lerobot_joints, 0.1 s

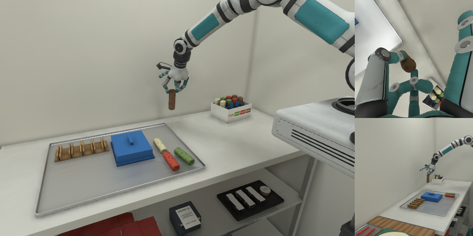R joints -22 48 74 -16 37 120, 769 248 1075, 42 -1 -91, 6 -100 4, 94, tips 0 -40 146, 111 -36 130, 69 95 129, -4 7 145, 20 6 93. Torso joints 809. Base. Camera -224 679 1375, 84 -38 -39, -41 -91 0
{"j1.pos": -22.4, "j2.pos": 47.7, "j3.pos": 74.1, "j4.pos": -16.2, "j5.pos": 36.5, "j6.pos": 119.6, "grip.pos": 60, "thumb_x.pos": 0.0, "thumb_y.pos": -40.0, "thumb_z.pos": 146.1, "index_x.pos": 111.1, "index_y.pos": -36.3, "index_z.pos": 129.6, "middle_x.pos": 68.7, "middle_y.pos": 95.1, "middle_z.pos": 129.4, "ring_x.pos": -3.8, "ring_y.pos": 7.3, "ring_z.pos": 145.4, "little_x.pos": 19.6, "little_y.pos": 6.5, "little_z.pos": 92.9, "t1.pos": 809.4, "forward.pos": 0.0, "left.pos": 0.0, "turn_left.pos": 0.0}

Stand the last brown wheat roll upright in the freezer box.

{"j1.pos": -17.0, "j2.pos": 44.5, "j3.pos": 78.4, "j4.pos": -11.6, "j5.pos": 36.5, "j6.pos": 110.4, "grip.pos": 50, "thumb_x.pos": 0.0, "thumb_y.pos": -36.3, "thumb_z.pos": 145.0, "index_x.pos": 111.2, "index_y.pos": -36.6, "index_z.pos": 129.4, "middle_x.pos": 68.6, "middle_y.pos": 95.2, "middle_z.pos": 129.4, "ring_x.pos": -2.2, "ring_y.pos": 3.0, "ring_z.pos": 143.1, "little_x.pos": 19.5, "little_y.pos": 6.5, "little_z.pos": 92.9, "t1.pos": 809.5, "forward.pos": 0.0, "left.pos": 0.0, "turn_left.pos": 0.0}
